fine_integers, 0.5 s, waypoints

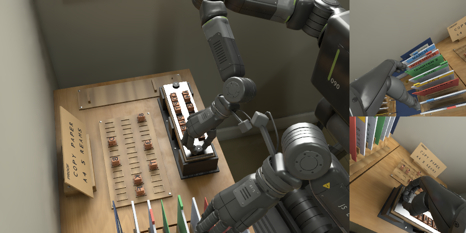R 448 -103 95, 0 1 -100, 99 -13 0, 14, tips 14 33 123, 25 61 124, 6 62 124, -10 40 59, -21 40 53. L 551 230 324, -1 0 -100, -100 0 1, 96, tips 15 12 123, 21 -106 124, 4 -106 125, -13 -107 122, -28 -104 102. Base. Camera 777 508 1015, -25 -61 -75, -93 37 1
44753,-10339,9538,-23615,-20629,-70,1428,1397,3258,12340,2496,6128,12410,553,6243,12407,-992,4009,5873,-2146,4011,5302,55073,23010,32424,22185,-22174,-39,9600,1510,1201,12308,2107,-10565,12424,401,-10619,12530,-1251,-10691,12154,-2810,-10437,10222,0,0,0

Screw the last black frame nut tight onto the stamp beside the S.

44912,-10342,9503,-31128,-4260,-11,0,2075,6949,10442,2121,4467,11739,531,4516,11582,-993,4120,5681,-2159,4151,5114,55127,22990,32425,22207,-22194,-11,9600,1510,1201,12308,2107,-10565,12424,401,-10619,12530,-1251,-10691,12154,-2810,-10437,10222,10,-46,-3
